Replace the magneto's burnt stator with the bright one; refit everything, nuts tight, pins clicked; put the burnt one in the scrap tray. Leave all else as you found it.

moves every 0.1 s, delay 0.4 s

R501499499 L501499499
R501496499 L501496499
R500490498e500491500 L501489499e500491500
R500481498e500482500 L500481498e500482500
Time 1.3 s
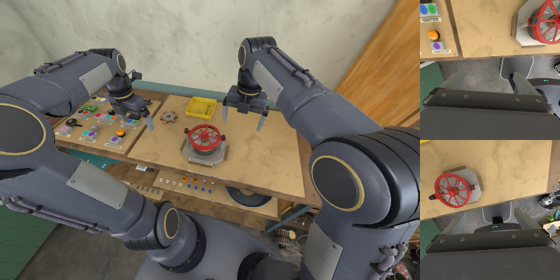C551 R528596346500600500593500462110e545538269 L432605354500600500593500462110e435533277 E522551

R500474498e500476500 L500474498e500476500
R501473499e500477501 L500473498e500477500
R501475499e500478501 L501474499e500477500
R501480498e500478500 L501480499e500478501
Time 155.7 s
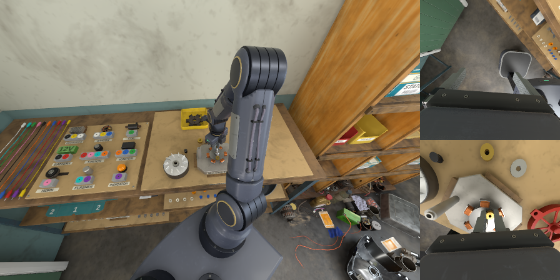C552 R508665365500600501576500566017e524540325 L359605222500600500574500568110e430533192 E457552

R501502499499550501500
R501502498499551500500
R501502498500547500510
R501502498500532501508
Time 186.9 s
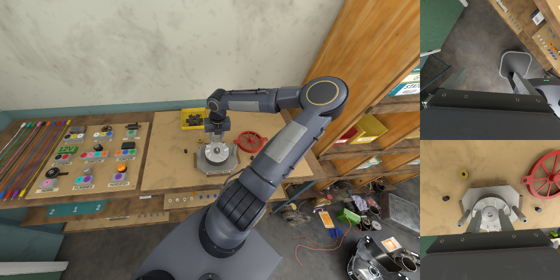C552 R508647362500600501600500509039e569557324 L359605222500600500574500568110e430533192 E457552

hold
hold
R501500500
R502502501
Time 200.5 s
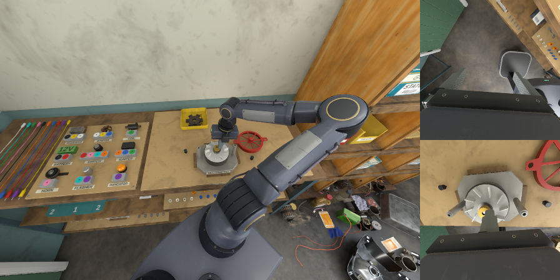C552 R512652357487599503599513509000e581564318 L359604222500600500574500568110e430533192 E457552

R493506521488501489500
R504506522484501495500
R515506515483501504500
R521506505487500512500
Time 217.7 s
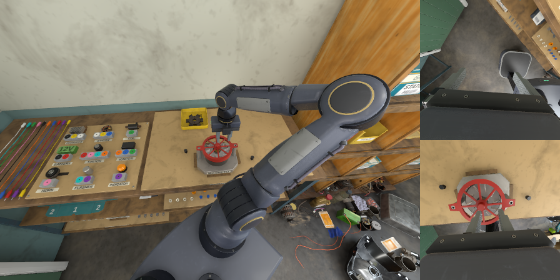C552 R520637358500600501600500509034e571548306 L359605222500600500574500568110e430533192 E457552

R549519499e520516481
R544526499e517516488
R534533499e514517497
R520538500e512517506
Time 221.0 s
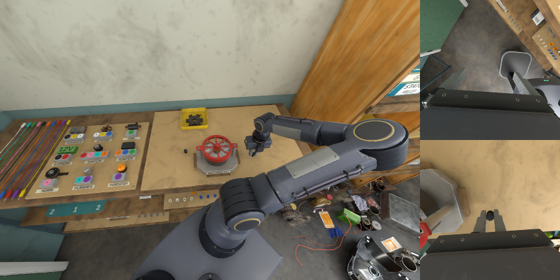C552 R554662357500600501600500509017e590565299 L359604222500600500574500568110e430533192 E457552

R461471504
R464479504
R475496502
R486509501
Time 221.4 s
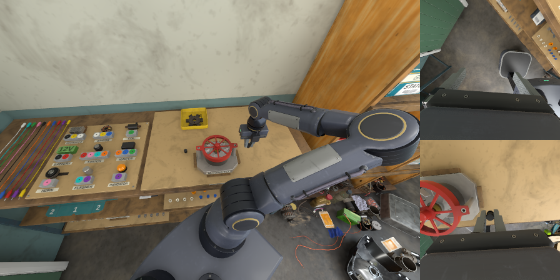C552 R542646359500600500600500509017e583557299 L359604222500600500574500568110e430533192 E457552

R495511500
hold
hold
hold
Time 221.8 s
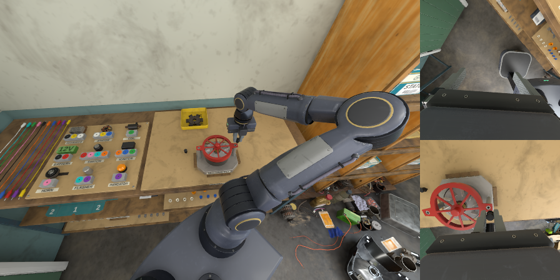C552 R531642360500600500600500509017e578553304 L359605222500600500574500568110e430533192 E457552

hold
hold
R501500500
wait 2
R500500499
hold
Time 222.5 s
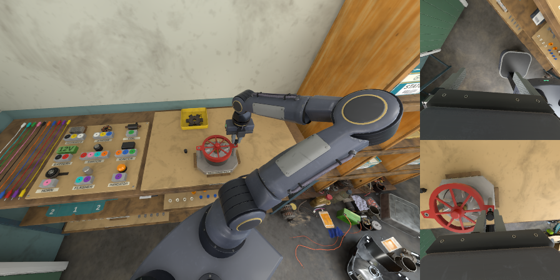C552 R531644360500600500600500509017e577553306 L359605222500600500574500568110e430533192 E457552

hold
hold
R500502499
R500507499e503504504
R500511499
R500508499
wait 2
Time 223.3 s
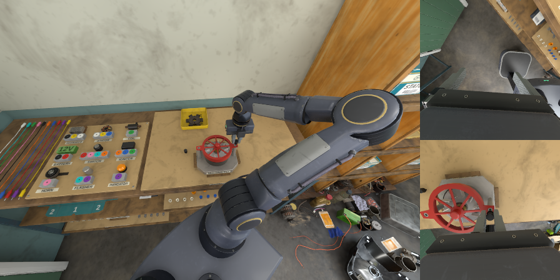C552 R531645360500600500600500509017e578554306 L359605222500600500574500568110e430533192 E457552

R501505499
R501509499
R500511499
R500512499
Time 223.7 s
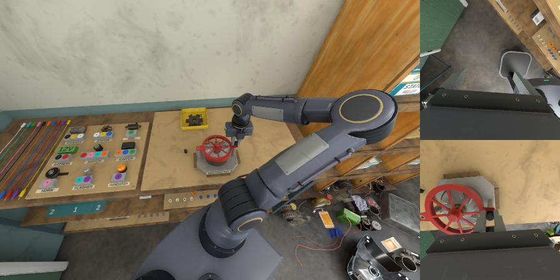C552 R531647360500600501600500509017e578555307 L359605222500600500574500568110e430533192 E457552

hold
hold
hold
R500504499
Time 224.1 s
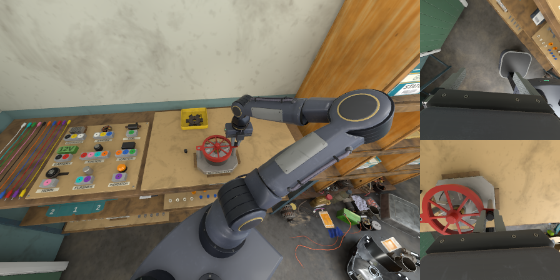C552 R531649361500600501600500509017e578555309 L359605222500600500574500568110e430533192 E457552

R500500498
R500499498
hold
hold
hold
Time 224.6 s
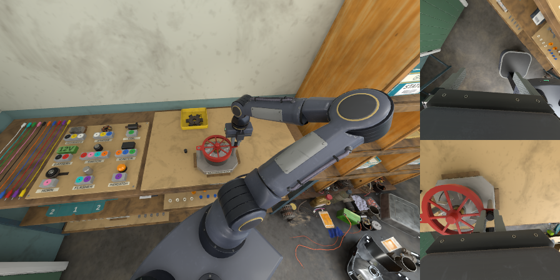C552 R531649360500600501600500509017e578555309 L359605222500600500574500568110e430533192 E457552

R500498499500500500516
hold
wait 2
R500499499
hold
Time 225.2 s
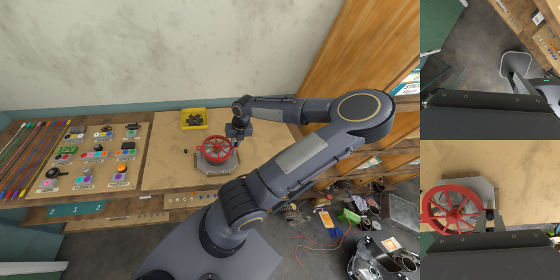C552 R531649360500600501600500509017e578555308 L359604222500600500574500568110e430533192 E457552

R500498499
R500487499
R498475500
R487468501
R474470502e487491504
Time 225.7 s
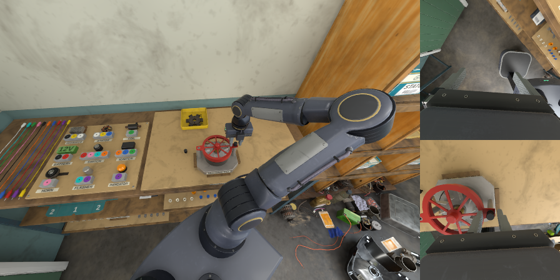C552 R531649360500600501600500509033e578555308 L359605222500600500574500568110e430533192 E457552

R461484504e479491518
R454500506e474493530
R451510507e478503540
R452512506e487517547
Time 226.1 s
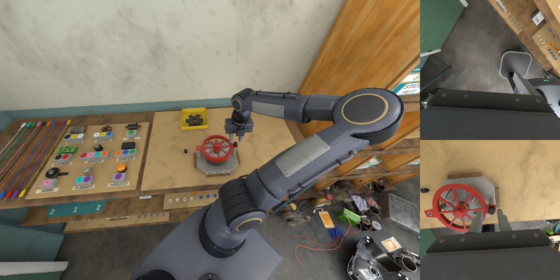C552 R528641360500600501600500509033e576552305 L359605222500600500574500568110e430533192 E457552

R450513506e487526552
R450513506
R448513506
R448513506
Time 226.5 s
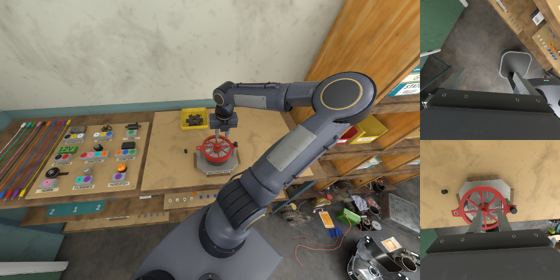C552 R511638363500600501600500509033e567549316 L359605222500600500574500568110e430533192 E457552

R449516505e466528542
R451520505e468540542
R461527504e475548538
R472534503e481549531
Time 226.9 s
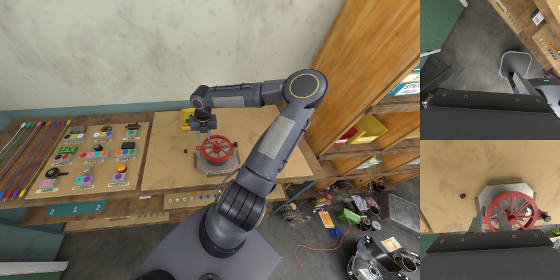C552 R488645366500600500600500509033e555562341 L359605222500600500574500568110e430533192 E457552

R486533501e491539520
R494530500e496530513
R499520499
hold
